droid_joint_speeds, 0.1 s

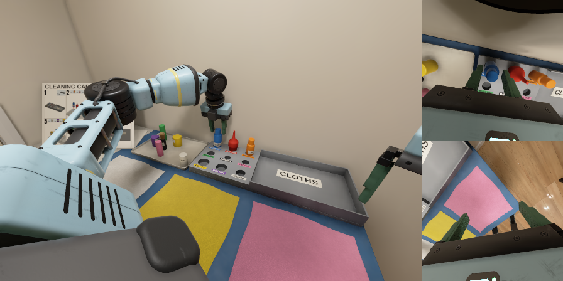R joints 149 7 -92 77 -65 97 -109, 498 19 203, 0 0 -100, 0 -100 0, 110. L joints -26 113 61 77 94 -83 37, 566 559 105, 20 10 -97, 49 -87 1, 42. Torso joints 332. Base. Head 55 30. Camera 190 74 407, 50 71 -50, 82 -57 0

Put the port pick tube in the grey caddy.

[0.00, 0.01, 0.00, 0.01, 0.00, 0.00, 0.00, 0.00, 0.06, 0.02, 0.01, -0.03, 0.01, -0.07, -0.02, 0.61, 0.000, 0.000, 0.000, 0.00, 0.00, 0.00]
